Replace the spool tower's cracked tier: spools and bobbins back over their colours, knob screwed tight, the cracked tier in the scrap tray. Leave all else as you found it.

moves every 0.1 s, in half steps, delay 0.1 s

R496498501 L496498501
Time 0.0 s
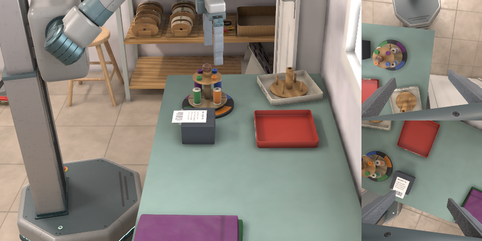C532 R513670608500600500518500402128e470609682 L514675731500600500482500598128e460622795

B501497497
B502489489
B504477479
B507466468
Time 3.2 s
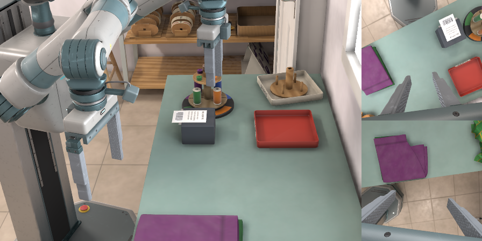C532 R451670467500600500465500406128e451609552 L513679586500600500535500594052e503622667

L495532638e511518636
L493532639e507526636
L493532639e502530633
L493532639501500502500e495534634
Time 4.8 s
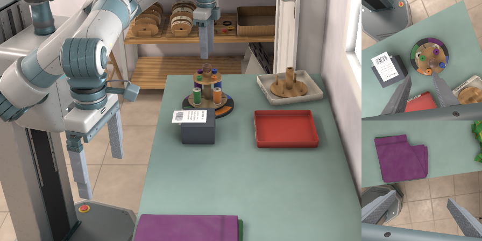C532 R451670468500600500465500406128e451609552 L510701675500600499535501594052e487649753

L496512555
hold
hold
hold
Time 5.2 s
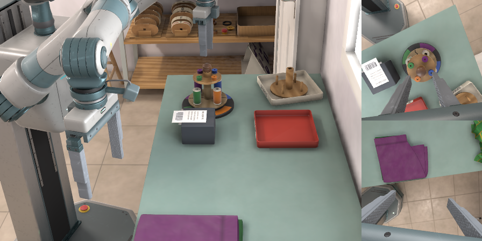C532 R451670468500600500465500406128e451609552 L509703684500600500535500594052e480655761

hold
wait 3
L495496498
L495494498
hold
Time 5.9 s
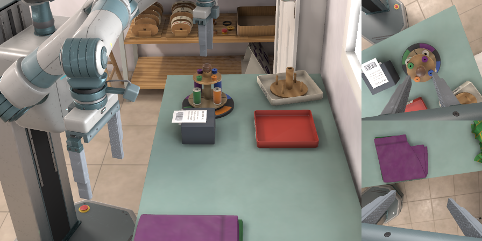C532 R451670468500600500465500406128e451609552 L509703684500600500535500594052e480655761

hold
hold
L499526496499500498500
L500554494
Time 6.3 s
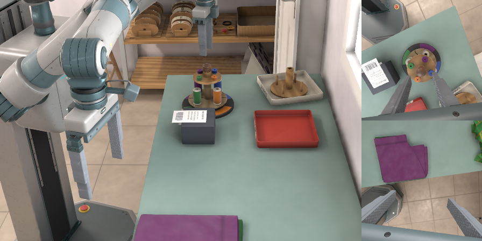C532 R451670468500600500465500406128e451609552 L509703684500600500535500594052e480655761

L500580494
L499586496
L497574499e498520507
L497554499e499514504
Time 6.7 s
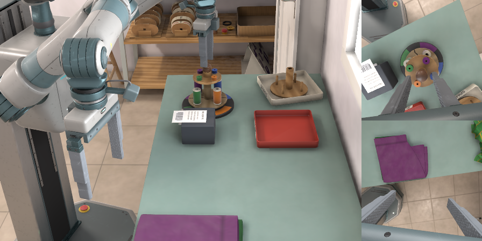C532 R451670468500600500465500406128e451609552 L510715683500600500535500594052e480659762

L497530499
hold
hold
L497498499500500500460
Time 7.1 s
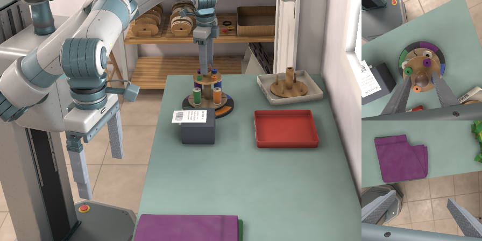C532 R451670468500600500465500406128e451609552 L509721683500600500535500594052e480661763

L497498499500500500460
L497498499500500500463
hold
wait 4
L497498499500456500500
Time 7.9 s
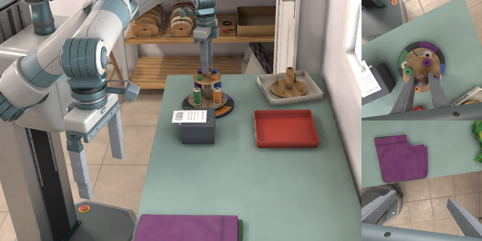C532 R451670468500600500465500406128e451609552 L509721683500600500535500594030e480661763

L497498499500414500500
L497498499500378500500
L497498499500366500500e501492497
L497496499500362500500
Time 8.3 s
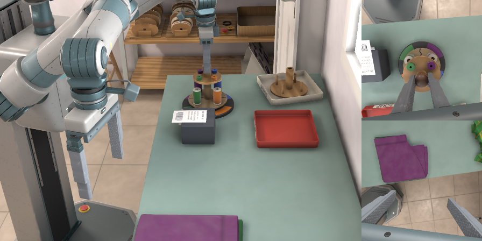C532 R451670468500600500465500406128e451609552 L509721683500600500490500600030e480661763

L497496499500362500500
L497496499500362500500
L497496499500362500500e499488498
L497496499500362500500
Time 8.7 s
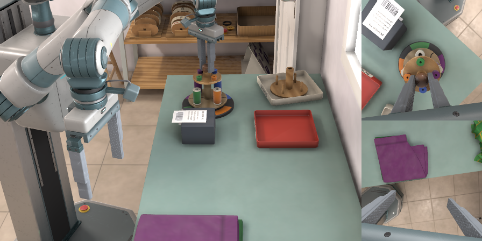C532 R451670468500600500465500406128e451609552 L509721683500600500424500564030e480660762

L497496499500362500500
L497496499500360500500
L497496499500360500500
L497496499500360500500e502492495
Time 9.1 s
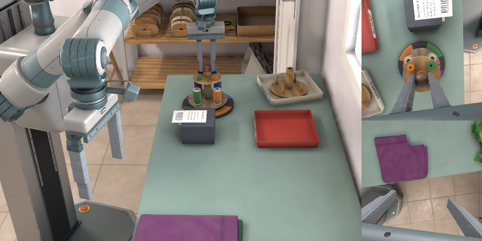C532 R451670468500600500465500406128e451609552 L509721683500600500400500492030e480659762

L499496498500362500500
L499496498500362500500
L499496498500362500500e501486496
L499496498500362500500
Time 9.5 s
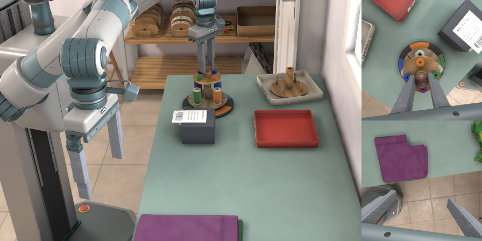C532 R451670468500600500465500406128e451609552 L509721683500600500434500424030e480659762

L499496498500362500500
L499496498500360500500
L499496498500360500500
L499496498500360500500e499490498
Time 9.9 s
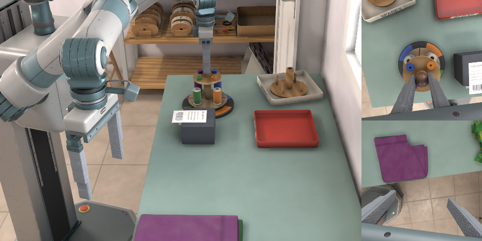C532 R451670468500600500465500406128e451609552 L509721683499600500506500400030e479657762

L499496498500362500500
L499496498502362499500
L499496498502362499500
L499496498502362499500e501488497
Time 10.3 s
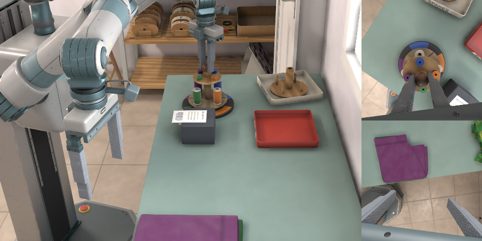C532 R451670468500600500465500406128e451609552 L509721683500600499575500433030e479656763

L499496498500368500500
L497496499500404500500
L497496499500446500500
hold
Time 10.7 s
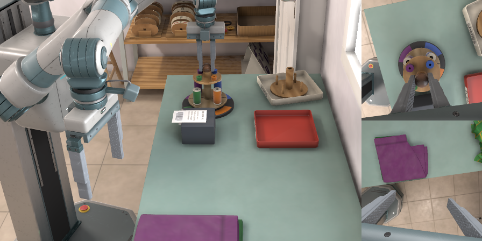C532 R451670468500600500465500406128e451609552 L509721683500600499600500494030e479655763

hold
hold
hold
L497496499500500500516
hold
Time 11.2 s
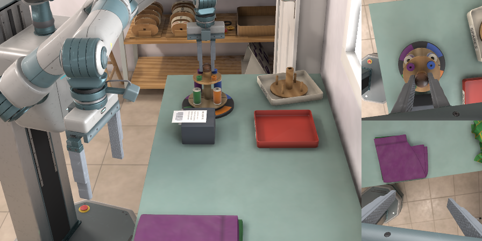C532 R451670468500600500465500406128e451609552 L509721683500600499600500499030e478655763

hold
hold
L498498501500524500500
L497498499500568500500
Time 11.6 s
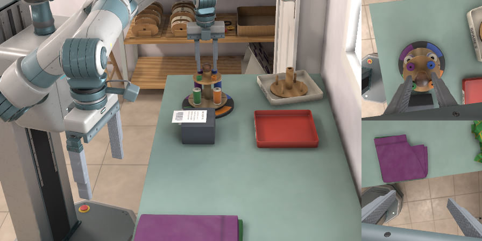C532 R451670468500600500465500406128e451609552 L509721683500600499600500499046e478655763

L497498499500608500500e505500496
L497498499500632500500
L497498499500640500500
L497498499500644500500
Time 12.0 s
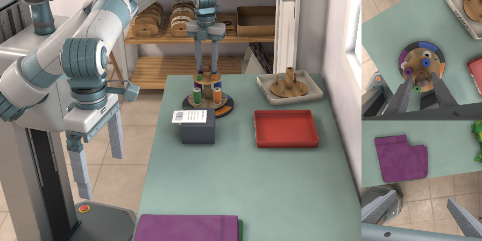C532 R451670468500600500465500406128e451609552 L509721683499600499588500453046e479656762

L497498499500644500500e505502496
L497498499499644498500
L497498499499644498500
L497498499499644498500e504506499
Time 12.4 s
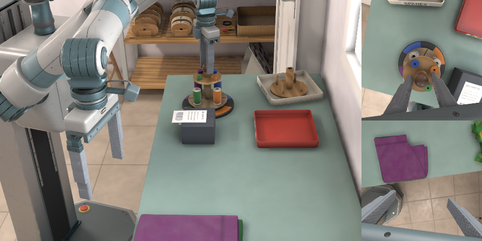C532 R451670468500600500465500406128e451609552 L509721683499600500527500404046e479657762

L498498501500644500500
L498498501500644500500
L497498499500644500500e505502496
L497498499500644500500
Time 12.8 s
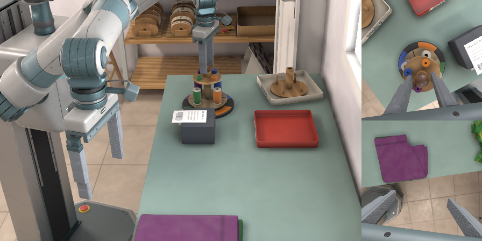C532 R451670468500600500465500406128e451609552 L509721683499600500449500414046e480658762

L497496499500644500500
L497496499500644500500e504504499
L497498499500646500500
L497498499500646500500
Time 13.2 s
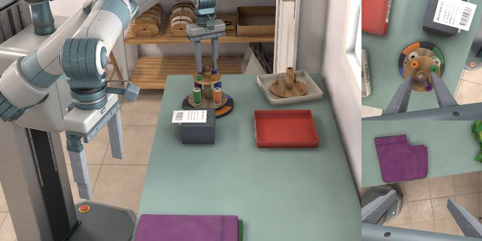C532 R451670468500600500465500406128e451609552 L509721683500600500403500477046e480659762

L497498499500644500500e502502499
L497498499500644500500
L499498498500644500500
L497498499500644500500
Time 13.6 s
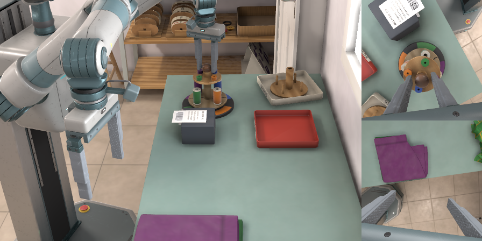C532 R451670468500600500465500406128e451609552 L509721683500600500417500555046e480660762

L498498501500644500500e502504499
L498498501500644500500
L497496499500620500500
L497498499500578500500
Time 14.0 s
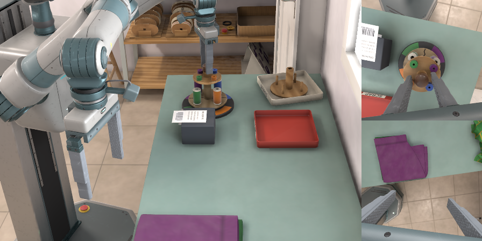C532 R451670468500600500465500406128e451609552 L509721683500600500482500598046e480661762

hold
L497498499
L497498499500502500460
L497498499500500500460
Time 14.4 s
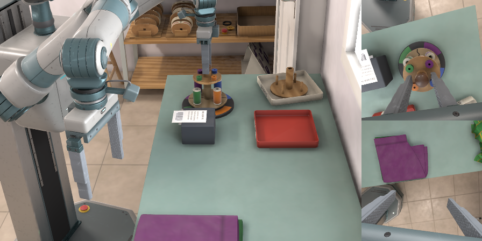C532 R451670468500600500465500406128e451609552 L509721683500600500516500599046e480661762

L497498499499500498462
hold
L497498499500476500500
L497498499500432500500e501492497
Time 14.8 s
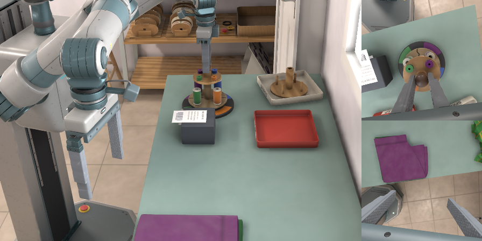C532 R451670468500600500465500406128e451609552 L509721683500600500517500599030e480661763

L497498499500392500500
L497498499500368500500
L497498499500360500500e501492497
L497498499500356500500
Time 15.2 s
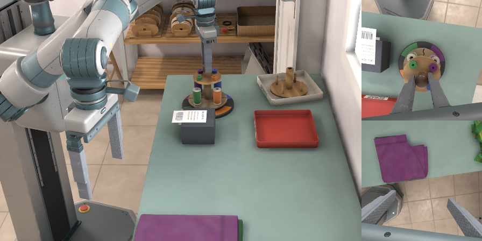C532 R451670468500600500465500406128e451609552 L509721683500600500469500595030e480661763

L497498499500356500500
L497498499500356500500e501492497
L497498499500356500500
L497498499500354500500
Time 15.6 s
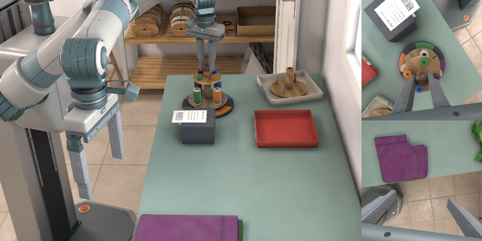C532 R451670468500600500465500406128e451609552 L509721683500600500410500544030e480660762

L497498499500354500500e501492497
L497496499500356500500
L497496499500356500500
L499496498500356500500e502490495
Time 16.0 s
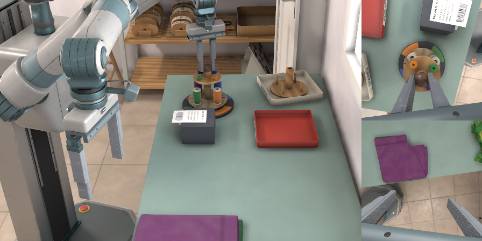C532 R451670468500600500465500406128e451609552 L509721683500600500406500465030e480659762

L499496498500356500500
L499496498500356500500
L499496498500354500500e501494497
L499496498500354500500
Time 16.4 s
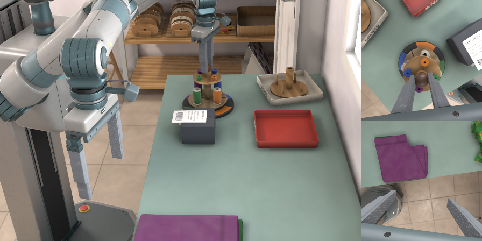C532 R451670468500600500465500406128e451609552 L509721683500600500460500408030e479658762

L499496498500354500500e499490498
L499496498500356500500
L499496498500356500500
L499496498502356499500e500490500
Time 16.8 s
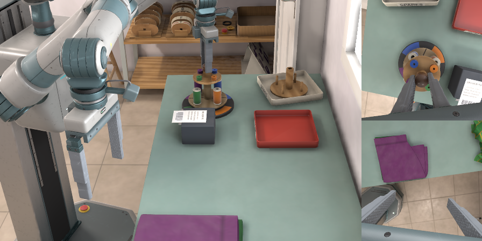C532 R451670468500600500465500406128e451609552 L509721683499600500540500408030e479657762

L499496498502356499500
L499496498502356499500
L497496499500380500500e501490496
L497496499500422500500
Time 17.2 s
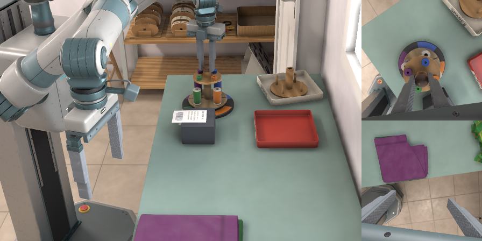C532 R451670468500600500465500406128e451609552 L509721683500600499590500456030e479656762

hold
hold
hold
hold
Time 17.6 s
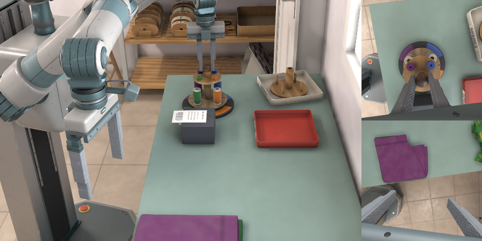C532 R451670468500600500465500406128e451609552 L509720683500600499600500498030e478655762

L497496499500500500516
hold
hold
hold
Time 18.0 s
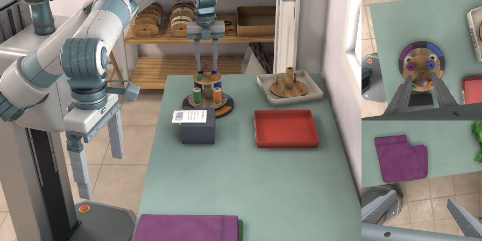C532 R451670468500600500465500406128e451609552 L509720683500600499600500499046e478655762

L497498499500508500500
L497498499500544500500
L497498499500588500500
L498498501500622500500e505504496
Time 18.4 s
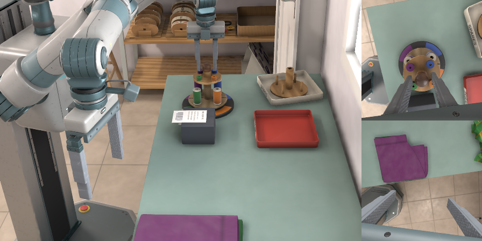C532 R451670468500600500465500406128e451609552 L509720683500600499599500487046e478655762

L498500501500638500500
L497498499500644500500
L497498499499644498500e503500497
L497498499499644498500
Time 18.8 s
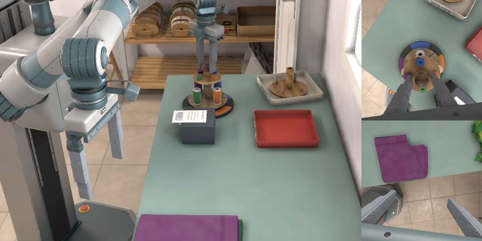C532 R451670468500600500465500406128e451609552 L509720683499600500563500422046e479656762

L497498499499644498500
L497498499500644500500
L497498499500644500500
L497498499500644500500e505502496
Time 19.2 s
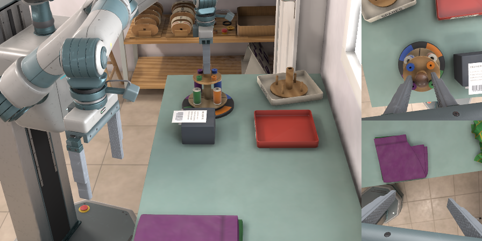C532 R451670468500600500465500406128e451609552 L509720683500600500487500401046e479657762

L497498499500644500500
L497496499500644500500
L497496499500644500500
L497498499500644500500e504504499
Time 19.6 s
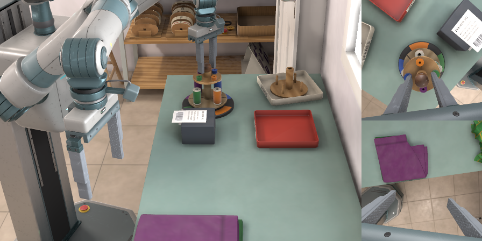C532 R451670468500600500465500406128e451609552 L509720683500600501419500441046e480658762

L498498501500646500500
L497498499500646500500
L497498499500644500500e502502499
L497498499500644500500
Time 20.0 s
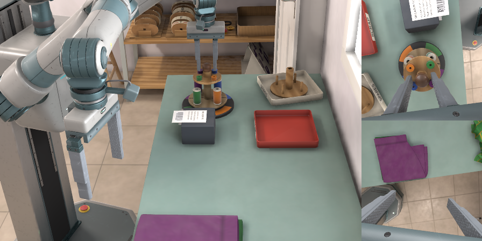C532 R451670468500600500465500406128e451609552 L509720683500600500402500518046e480659762

L497498499500644500500
L497498499500644500500
L497498499500644500500e504506499
L499498498500644500500
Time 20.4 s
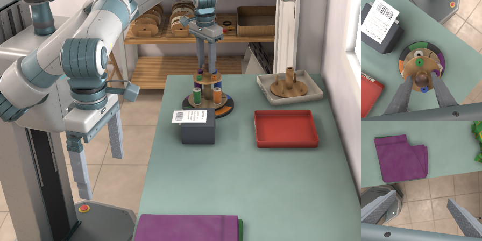C532 R451670468500600500465500406128e451609552 L509720683500600500437500578046e480660762

L497498499500638500500
L497498499500600500500
L498498501500556500500
hold
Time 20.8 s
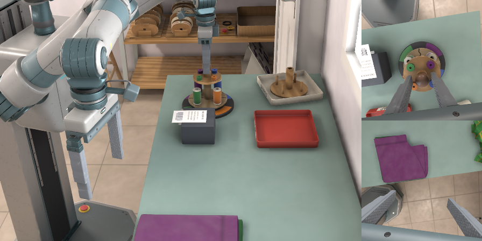C532 R451670468500600500465500406128e451609552 L509720683500600500511500599046e480661762

L497496499500506500460
L497496499500500500460
L497498499500500500465e501494497
Le501494497
